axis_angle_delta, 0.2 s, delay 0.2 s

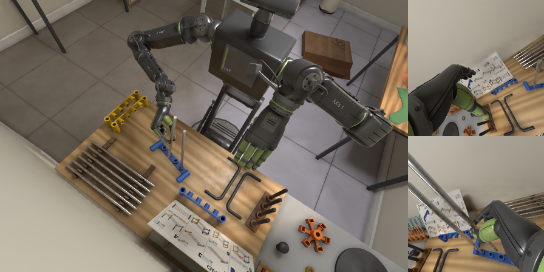R 471 -72 257, 24 83 -50, 96 -27 2, 1, tips 15 35 124, 16 57 125, 7 45 62, -10 42 56, -22 42 51. L 452 192 517, 0 0 -100, -100 0 0, 96, tips 15 12 123, 21 -106 124, 4 -106 125, -13 -107 122, -28 -104 102. Base. Camera 758 176 1037, -43 -17 -89, -55 83 11

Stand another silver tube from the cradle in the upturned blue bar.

right position: -0.9 1.3 -1.1; rotation: 0.99 -0.03 0.11 5.3; gripper: 0.0; thumb: 0.3 1.3 -0.4; index: 0.2 -1.2 -0.5; middle: 0.0 0.0 0.0; ring: 0.0 0.1 0.0; little: 0.0 0.0 0.0
left position: 0.0 0.0 0.0; rotation: 0.19 -0.98 0.02 0.1
base: 0.0 0.0 0.0
